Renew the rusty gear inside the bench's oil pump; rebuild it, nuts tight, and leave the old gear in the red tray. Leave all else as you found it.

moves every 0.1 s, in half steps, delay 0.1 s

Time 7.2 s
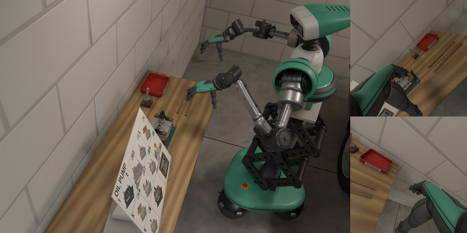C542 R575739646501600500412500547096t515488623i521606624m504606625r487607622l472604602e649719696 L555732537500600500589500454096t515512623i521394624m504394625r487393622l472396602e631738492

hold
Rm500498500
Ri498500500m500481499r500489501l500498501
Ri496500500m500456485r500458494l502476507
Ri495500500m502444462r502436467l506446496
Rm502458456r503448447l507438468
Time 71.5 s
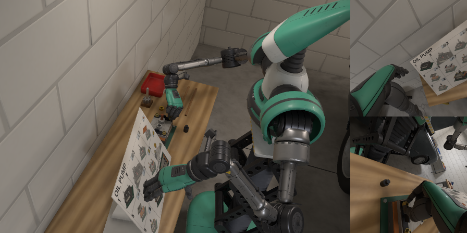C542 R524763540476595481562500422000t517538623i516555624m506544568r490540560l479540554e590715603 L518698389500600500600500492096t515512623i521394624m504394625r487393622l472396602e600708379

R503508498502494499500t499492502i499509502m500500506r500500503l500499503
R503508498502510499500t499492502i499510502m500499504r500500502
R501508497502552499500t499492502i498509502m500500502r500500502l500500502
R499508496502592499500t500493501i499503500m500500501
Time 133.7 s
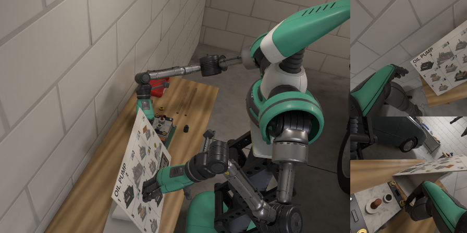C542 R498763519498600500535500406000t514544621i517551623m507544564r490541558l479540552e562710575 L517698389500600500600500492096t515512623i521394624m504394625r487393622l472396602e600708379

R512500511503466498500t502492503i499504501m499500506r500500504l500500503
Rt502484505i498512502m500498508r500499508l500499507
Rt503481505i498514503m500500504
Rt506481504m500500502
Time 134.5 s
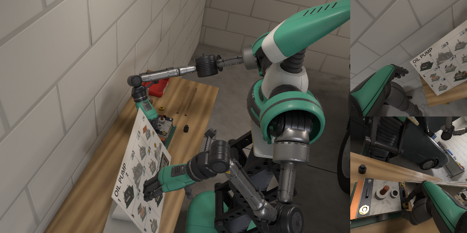C542 R501763520500600500565500424013t516525625i516563626m507543572r490540566l478539559e557705566 L518698389500600500600500492096t515512623i521394624m504394625r487393622l472396602e600708380

R502502499502544499500m499500502
R501504497502586499500i499502500
R499502503500610500500i500501500m500501501
R501500504500614500500e572542589
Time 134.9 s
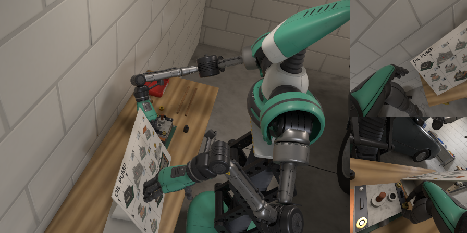C542 R501763519501600502541501409010t515529625i515565626m506543574r491540566l478540559e562709573 L518698389500600500600500492096t515512623i521394624m504394625r487393622l472396602e600708379

R501500504498614501500t501501500i500499500
R500498500498614501500i500499500
R498498501498614501500
R499498503499614503500
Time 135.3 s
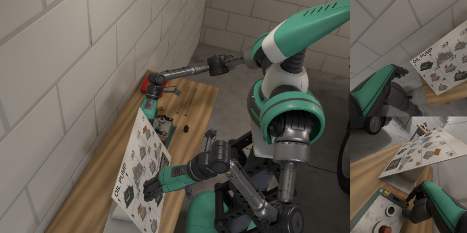C542 R501763520501600502464502407009t515530625i515565626m507544574r491540566l478540559e575717588 L518698389500600500600500492096t515512623i521394624m504394625r487393622l472396602e600708379

R499498503501614502500
R501498502499608503500t500503500i500497500e527542468
R498498501499570503500t500505500i501495500
Rt500505500i501494500
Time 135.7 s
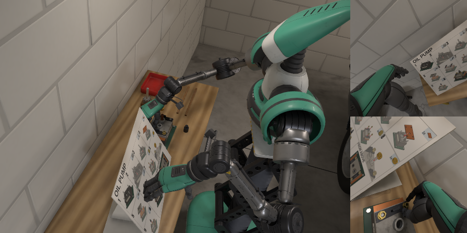C542 R501763520501600500409501459008t515530625i515564626m507544574r491540566l478540559e583723589 L518698389500600500600500492096t515512623i521394624m504394625r487393622l472396602e600708379

Rt502505499i501496499m500500499
R500500500502492499500t502512496i501490496m500500497r500500498l501500498
R499502498502456499500t503519493i502485493r500500497
R501502497502416499500t503516494i502487495m500500497l501500497
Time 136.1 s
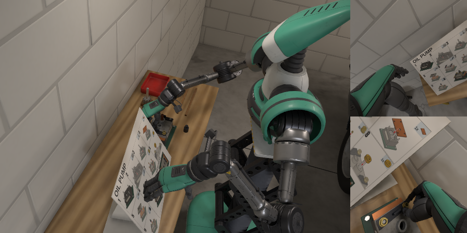C542 R500763521500600501405500469003t514533625i516559625m507544573r491540566l479539559e584724587 L518698389500600500600500492096t515512623i521394624m504394625r487393622l472396602e600708379

R501500494500394500500t502509497i501493497m500500497r500500497
R503500491499388498500t501506498m500500497r500500497l500500498
R507502488498386497500t502507498m500500497l500500498
R512500485498384497500t502508498i502490497m500500497r500500497l500500498
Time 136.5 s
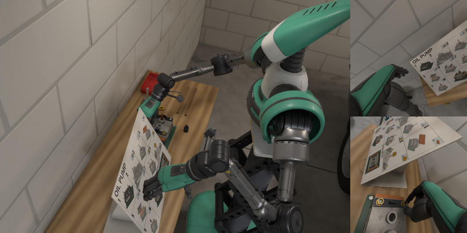C542 R499763522500600502443501418000t515538623i516558624m507544570r491540562l479540556e578717591 L517698389500600499600500492096t515512623i521394624m504394625r487393622l472396602e600708380

R519500485498384497500t502508497i502488496m500500497l500501498
R523500485501382497500m500500497r499500497l500501498
R530500488502382496500t500507498i502489496m500500497r499501498l500501498
R521500496501392497500
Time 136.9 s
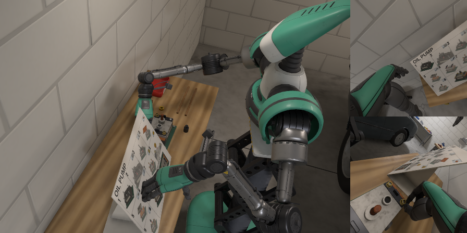C542 R498763520500600501519501402000t515542621i517553623m507544566r491540559l479540553e565711579 L517698389501600500600499492096t515512623i521394624m504394625r487393622l472396602e600708379

R514500503502428496500t504503499i501496498m500500501r500500501l500500501
Rt504490503i499506502r500500504l500500503
R503502512502492499500t503483505i498513503m499499506r500500508l501497505
R503504512502506499500t503480505i498513503l500498506
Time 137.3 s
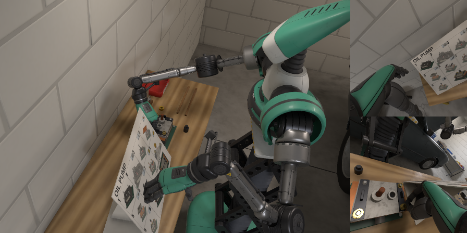C542 R501763518500600500565500424000t512548619i517552623m507544566r490540559l478541553e557704565 L518698388500600500600500492096t515512623i521394624m504394625r487393622l472396602e601708379

R500506512503548498500t506479505m500500504l500499504
R499506510503594498500t508484503m500500502
R500500507500620500500t507491501m500500502l501500501
R502498506498624501500t503497500m500500502e579542599
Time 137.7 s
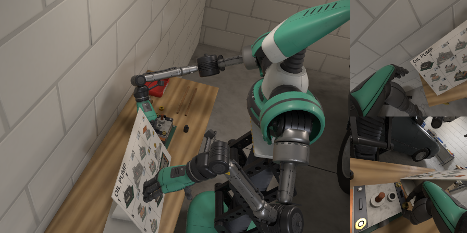C542 R500764519501600502539501408012t515526625i515564625m506544571r490540566l478539559e562709574 L517698389500600500600500492096t515512623i521394624m504394625r487393622l472396602e600708380

R502498503498622501500t499504500m500500502
R503498501500618500500t497506500m500500502e568534553
R500498500498618501500t497506500e562546522
R499498503498618501500
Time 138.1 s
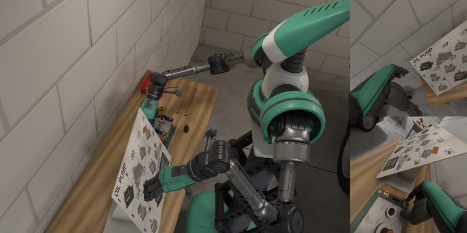C542 R501763520501600502457502410012t516526625i515565626m506543573r490540566l479539559e576716589 L518698389500600500600500492096t515512623i521394624m504394625r487393622l472396602e600708379

R501498504498620501500
R499498503501620502500t500502500i500498500
R499498503501586502500t500506500i500495500
R500498500501540502500i500494500
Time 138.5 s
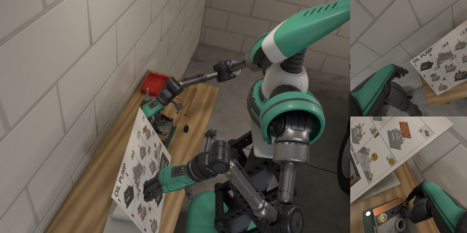C542 R501763521501600501405501469009t514530625i515564626m506543574r490540566l479539559e584725586 L518697389500600500600500492096t515512623i521394624m504394625r487393622l472396602e600708379

Rt502504499i500497499
R499500498500498500500t503513496i502490497m500500499r500500499l500501499
R499500498500462500500t504519494i503485495m500500497r500500497l500500497
R498500497500418500500t504515496i502489497
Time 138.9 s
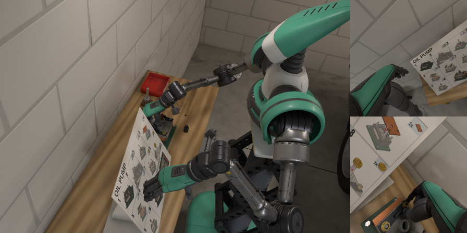C542 R501763521500600501401500485004t512532625i516559625m506543574r490540566l479539559e584727584 L518698389500600500600500492096t515512623i521394624m504394625r487393622l472396602e600708379

R499500496500390500500t504510497i501492497m500500497r500500497l500500497
R503500493499384498500t503510497i501491497m500500497r500500497l500500498
R503500491499384498500t503511497i502490496m500500497l501501498
R508502487499382498500i502488496m500500497r500501497l500501498
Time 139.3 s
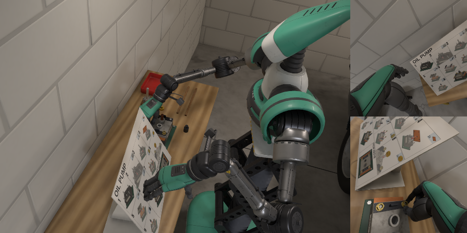C542 R500763522500600502431502428000t514538623i516559625m506543570r490540562l479539556e580719591 L518697389500600500600500492096t515512623i521394624m504394625r487393622l472396602e600708379

R513502484499380498500t502507498i502488496m500500497
R521500484499376496500t501504499i501492497l500501499
R526500485499374496500t499500500i501495498
R532500486501374494500t499492502i499505501m500501505r500500504l500500504
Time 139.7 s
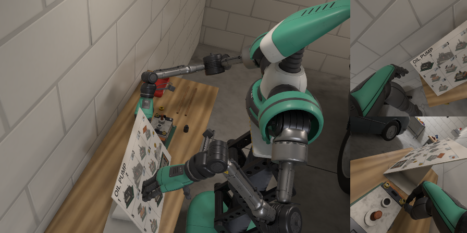C542 R497763521498600502505502400000t516544622i516554624m507544567r490541559l479540554e567712582 L517698389501600500600499492096t515512623i521394624m504394625r487393622l472396602e600708379

R518500498501404497500t501486502i498514503m500499507r500499506
R511502502502450496500t504487502i498516503m500500506
Rt506491501i499507501m500499503r500499503l500500502
R503502505502496499500t505495500i500501500m500500502r500500502
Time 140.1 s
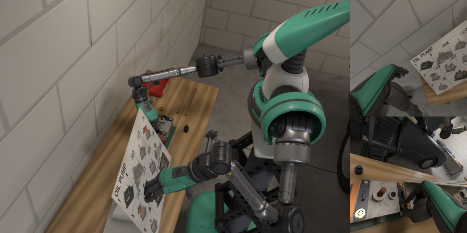C542 R501763519500600500565500424009t512530624i515563626m507543573r490540564l478540557e557705566 L518698388500600500600500492096t515512623i521394624m504394625r487393622l472396602e601708379

Rt502500500
Rt499503500i500498500l500499501
hold
Ri500498499
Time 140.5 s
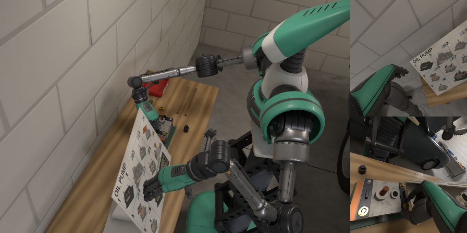C542 R501763520500600501566500425012t516527625i515565626m507543574r490540566l478540559e557705566 L518698389500600500600500492096t515512623i521394624m504394625r487393622l472396602e600708379

Rt499502499l501500500
R497500502500530500500
R494500502500578500500t500502499
R496500505500612500500t500502500
